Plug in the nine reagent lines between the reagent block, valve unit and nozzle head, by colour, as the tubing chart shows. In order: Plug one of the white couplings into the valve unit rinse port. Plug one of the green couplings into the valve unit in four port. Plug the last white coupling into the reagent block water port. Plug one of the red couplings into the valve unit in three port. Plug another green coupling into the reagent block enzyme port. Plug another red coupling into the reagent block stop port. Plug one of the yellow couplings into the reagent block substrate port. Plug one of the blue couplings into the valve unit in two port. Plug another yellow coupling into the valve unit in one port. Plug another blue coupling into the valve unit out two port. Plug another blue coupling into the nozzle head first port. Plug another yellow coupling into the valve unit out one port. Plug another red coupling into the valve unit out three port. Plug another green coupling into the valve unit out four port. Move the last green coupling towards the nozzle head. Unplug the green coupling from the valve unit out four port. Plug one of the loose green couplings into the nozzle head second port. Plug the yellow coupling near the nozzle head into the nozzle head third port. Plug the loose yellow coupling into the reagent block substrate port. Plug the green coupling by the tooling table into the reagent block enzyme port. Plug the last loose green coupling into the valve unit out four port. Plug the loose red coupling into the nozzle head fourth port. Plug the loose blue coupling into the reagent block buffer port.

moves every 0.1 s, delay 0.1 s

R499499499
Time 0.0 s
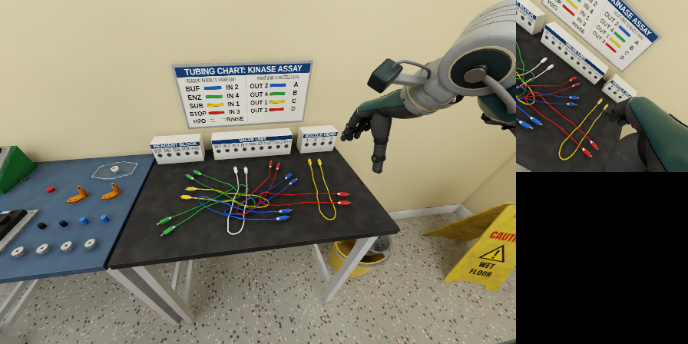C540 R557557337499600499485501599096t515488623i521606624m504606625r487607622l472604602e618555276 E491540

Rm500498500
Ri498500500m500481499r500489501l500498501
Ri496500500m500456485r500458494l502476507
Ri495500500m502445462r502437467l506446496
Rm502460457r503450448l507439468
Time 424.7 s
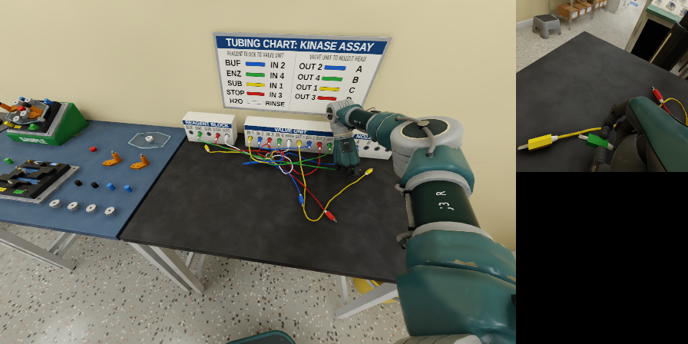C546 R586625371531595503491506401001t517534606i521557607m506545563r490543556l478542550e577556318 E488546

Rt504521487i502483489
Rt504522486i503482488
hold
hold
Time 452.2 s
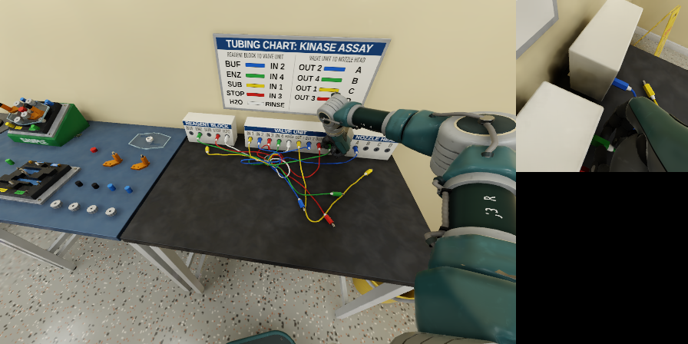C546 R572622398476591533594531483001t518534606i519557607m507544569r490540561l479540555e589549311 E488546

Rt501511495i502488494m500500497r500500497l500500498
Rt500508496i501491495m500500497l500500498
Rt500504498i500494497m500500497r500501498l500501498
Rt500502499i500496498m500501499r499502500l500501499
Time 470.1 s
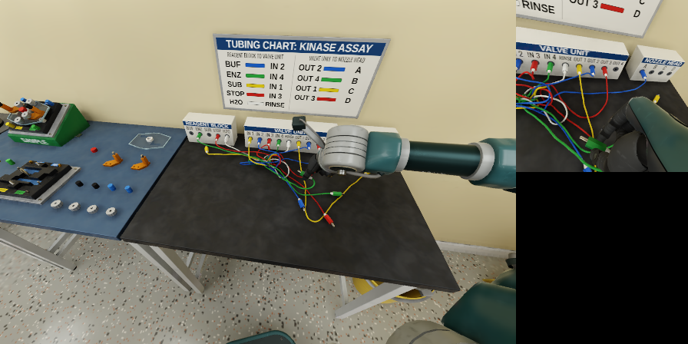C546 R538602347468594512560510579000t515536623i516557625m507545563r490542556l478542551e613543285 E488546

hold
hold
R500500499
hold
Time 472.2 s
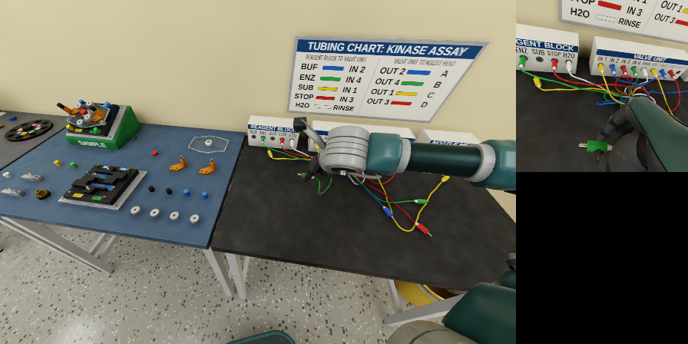C546 R539602346468594512560510579000t511536623i517557625m507545563r490543556l478542551e614543285 E488546

Rt511533484 B507522500
B503511500
hold
Rt512533483
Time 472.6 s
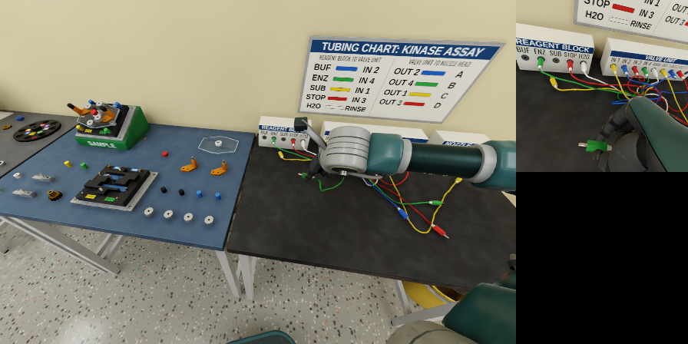C546 R539602346468594512560510579000t512536623i517557625m507545563r490543556l478542551e614543285 E488546

hold
hold
hold
hold
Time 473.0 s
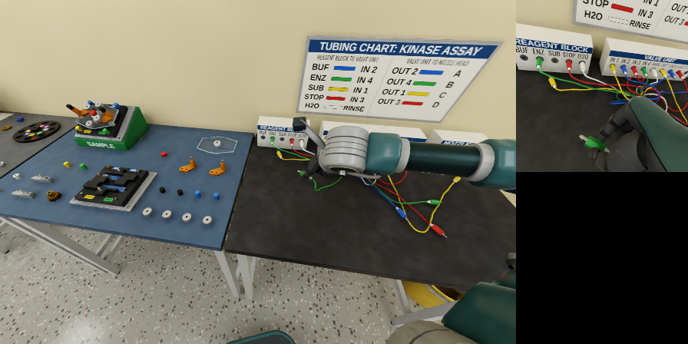C546 R538602347468594512560510579000t520536623i516557625m507545563r490543556l478542551e613543285 E488546

Rt502533483
hold
hold
hold
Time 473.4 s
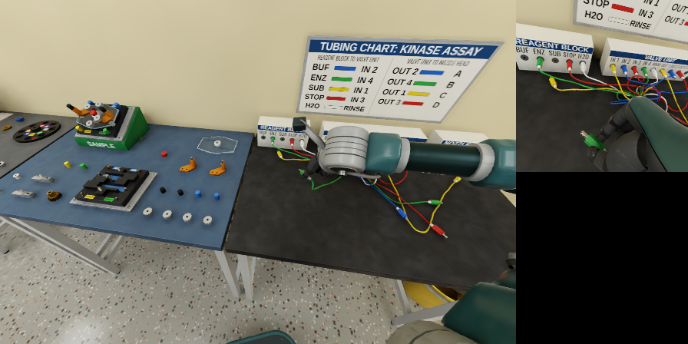C546 R538602347468594512560510579000t521536623i516557625m507545563r490543556l478542551e613543285 E488546

R499499499500499500500t499532484i508464478
R498500500501492502500
R497501500502484504500
R497502500503477505500
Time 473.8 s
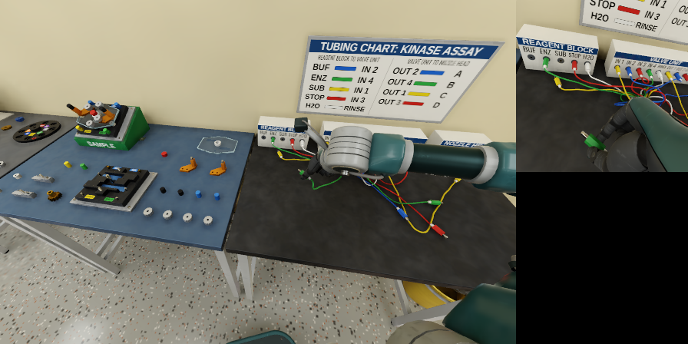C546 R538603347464593509550511586000t520536623i516557625m507545563r490543556l478542551e615545282 E488546

R496502501503473506500
R495502502503472507500
R494503502502471507500
R494503502501471508500
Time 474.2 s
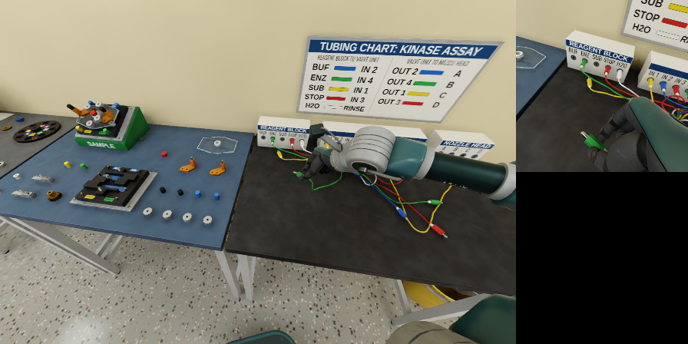C546 R535604347455589495511511599000t520536623i516557625m507545563r490543556l478542551e619551274 E488546

R495502502500471508500t498532484i508463477
R495502502499472508500
R494503504499473507500
R489504510499478505500
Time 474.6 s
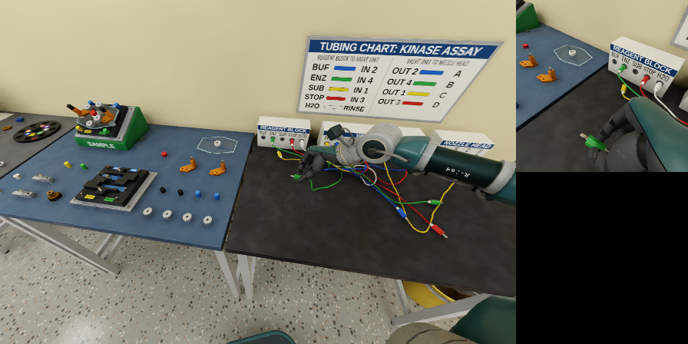C546 R533605348451584474469511594000t516536623i516557625m507545563r490543556l478542551e618551276 E488546

R483506516500486503500
R480508520501498500500
R480508522502509497500
R482507520502512496500t507532485
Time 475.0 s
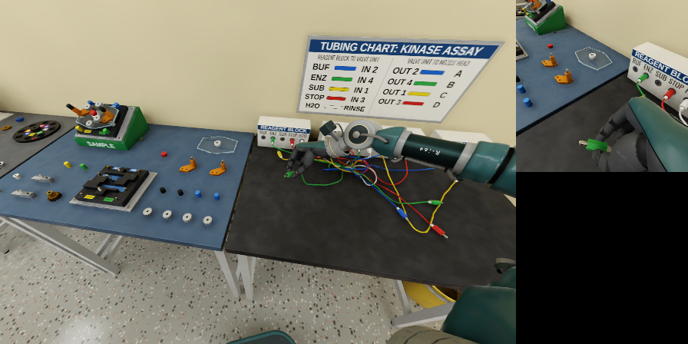C546 R526609356453583472463511592000t511537623i516557625m507545563r490543556l478542551e612548287 E488546

R484505517502510497500
R491503510501506498500
Rt511532484
R499499499501501500500
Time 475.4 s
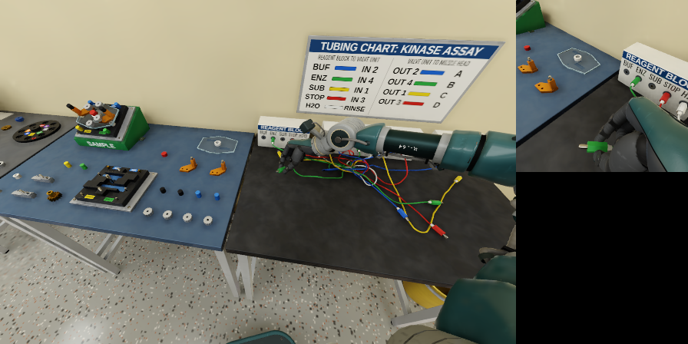C546 R523610362453585477473511596000t510536623i517556625m507545563r490543556l478542551e608546292 E488546

R499499498
hold
hold
R495499497
R489498496t512533484i508464478
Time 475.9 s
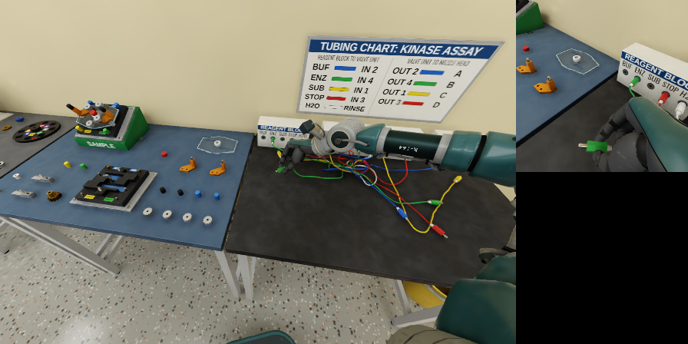C546 R522610362453585478473510596000t511536623i517556625m507545563r490543556l478542551e608546292 E488546

R485496495499500499500
R483496494e493491507
R484496494
R485497494
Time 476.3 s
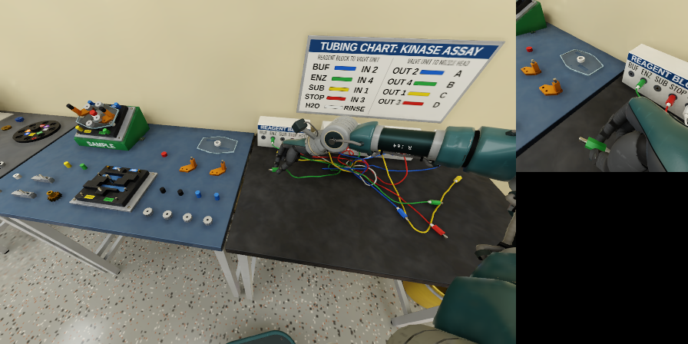C546 R516609360453585477473511596001t518535624i516556625m507545563r490543556l478542551e605543295 E488546

R490498495t502534483
hold
R498499498
hold
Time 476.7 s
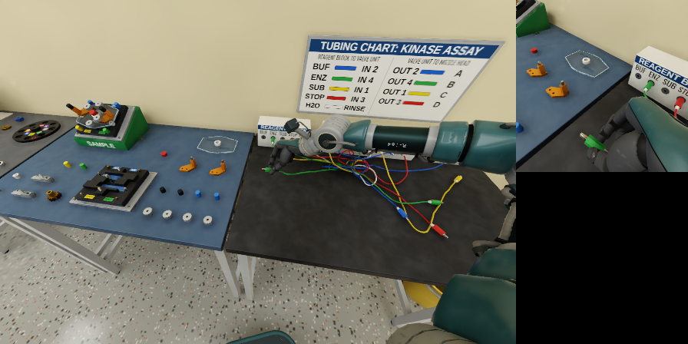C546 R513608359453585477473511596000t519535624i516556625m507545563r490543556l478542551e604542296 E488546

hold
R498499499
R496498498
R494498497
R493498497t501533483i508464478
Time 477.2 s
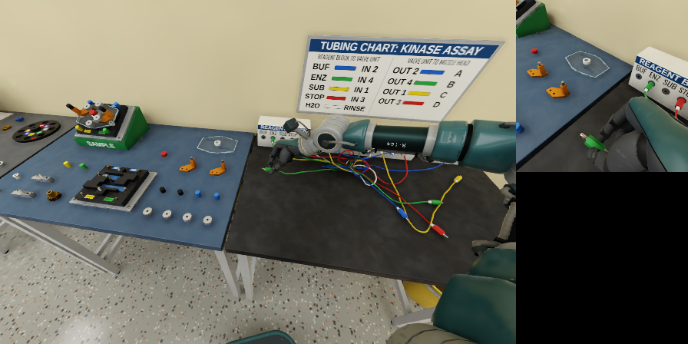C546 R512608359453585477473511596000t519535624i516556625m507545563r490543556l478542551e604542297 E488546

R493498497
R493498497
R493498497
R493498497
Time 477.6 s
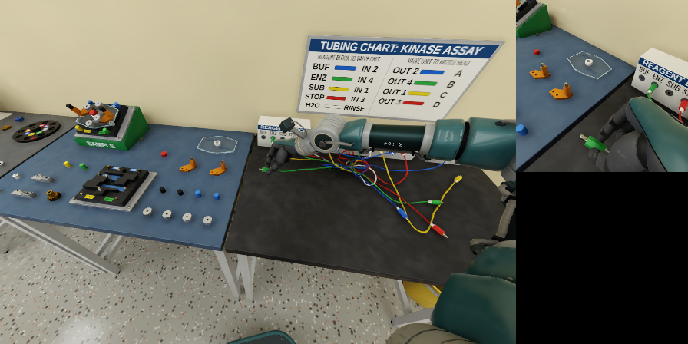C546 R510607358453585477473511596000t517536624i516557625m507545563r490543556l478542551e603541298 E488546

R493497497
R493497497
R493498496
R493498496
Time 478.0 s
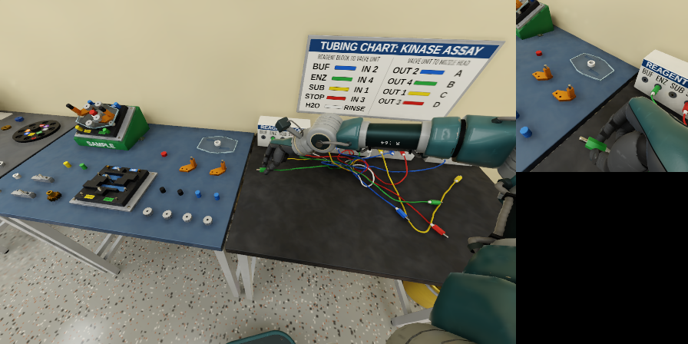C546 R508607358453585477473511596000t515536623i516557625m507545563r490543556l478542551e601540299 E488546

R493498497
R493498497
R493498497
R493497497500500501500
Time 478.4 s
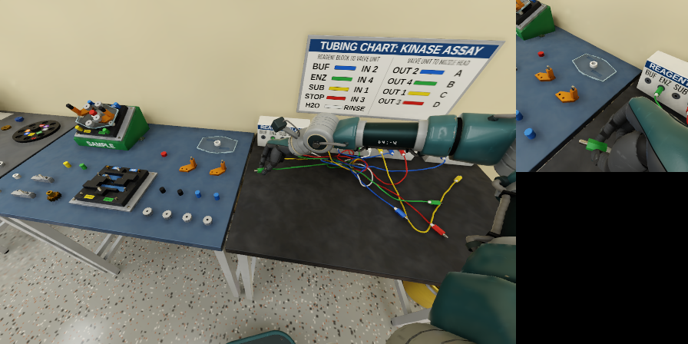C546 R505606357453585477473511596000t513536623i516557625m507545563r490543556l478542551e600540300 E488546

R492497497
R501500499500500500500
Rt510533484
hold
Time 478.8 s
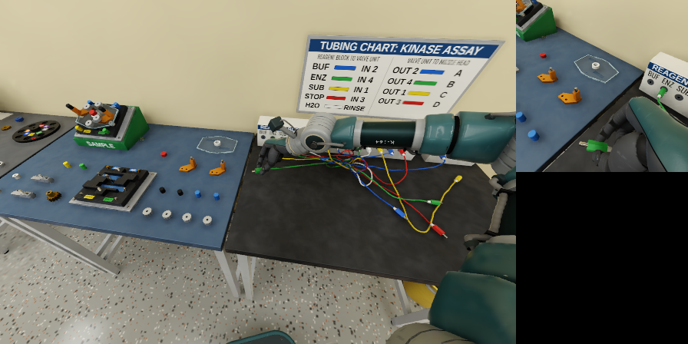C546 R505606357453585477473511596000t512536623i516557625m507545563r490543556l478542551e601540299 E488546

hold
hold
hold
hold
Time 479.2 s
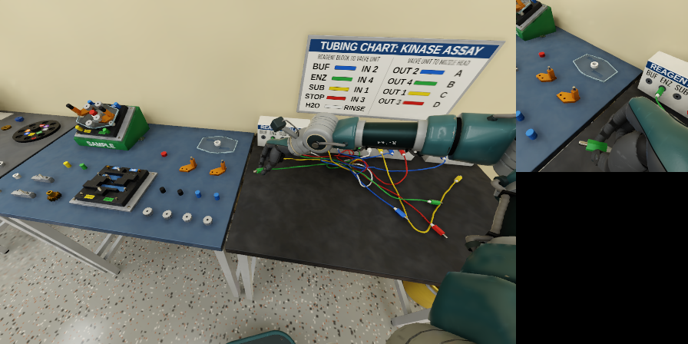C546 R505606357453585477473511596000t513536623i516557625m507545563r490543556l478542551e601540300 E488546

hold
R496499498
R495498497
R494498497
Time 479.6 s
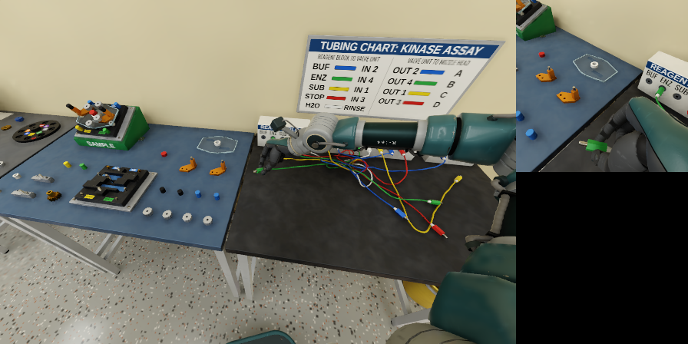C546 R505606357453585477473511596000t513536623i516557625m507545563r490543556l478542551e600540300 E488546

R494498497t510533483
R493498497
R493498497
R492497497
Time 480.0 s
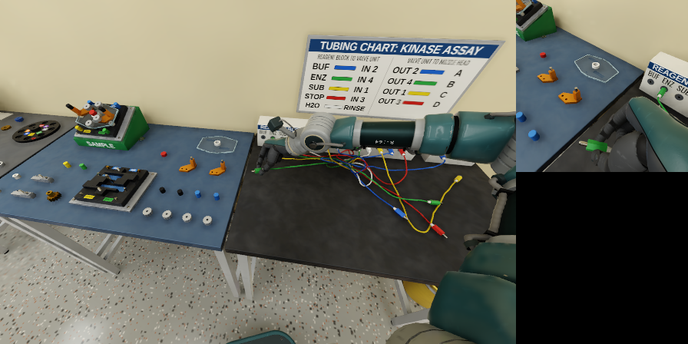C546 R503606356453585477473511596000t513536623i516557625m507545563r490543556l478542551e599539301 E488546

R499499498
hold
hold
hold
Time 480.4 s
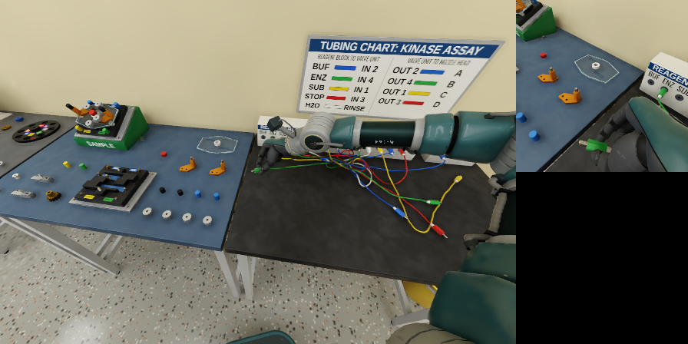C546 R503605356453585477473511596000t513536623i516557625m507545563r490543556l478542551e600540300 E488546

Rt511534483
hold
hold
hold
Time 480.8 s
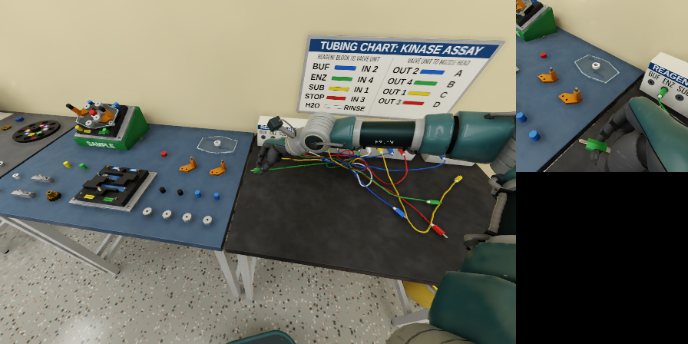C546 R503605356453585477473511596000t516535624i516557625m507545563r490543556l478542551e600540300 E488546

hold
hold
hold
hold
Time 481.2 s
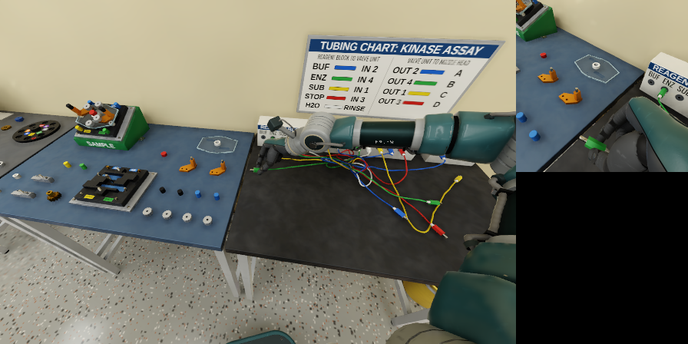C546 R503605356453585477473511596000t517535624i516556625m507545563r490543556l478542551e600540300 E488546

hold
Rt505534483i508465479
hold
hold
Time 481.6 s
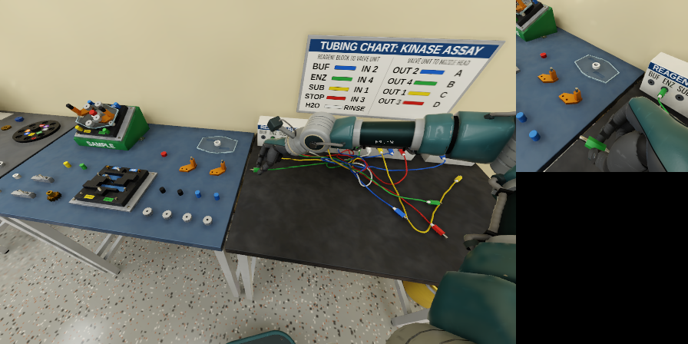C546 R503605356453585477473511596000t517535624i516556625m507545563r490543556l478542551e600540300 E488546

hold
hold
hold
hold
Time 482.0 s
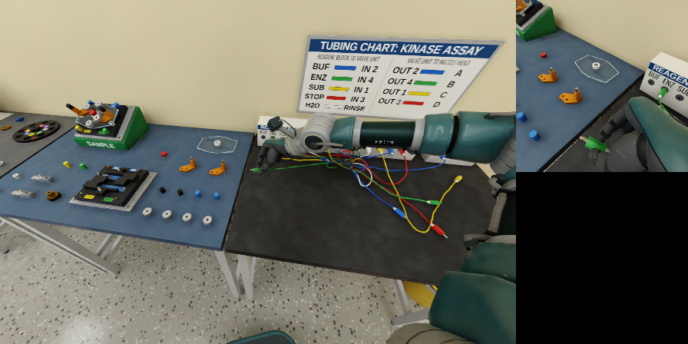C546 R503605356453585477473511596000t517535624i516556625m507545563r490543556l478542551e600540300 E488546

hold
hold
hold
hold
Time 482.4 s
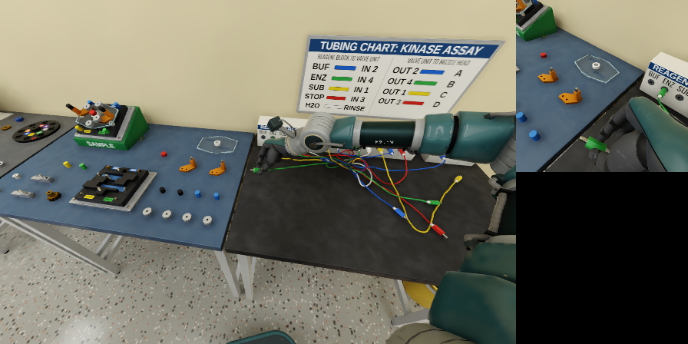C546 R503605356453585477473511596000t517535624i516556625m507545563r490543556l478542551e600540300 E488546

hold
hold
hold
hold
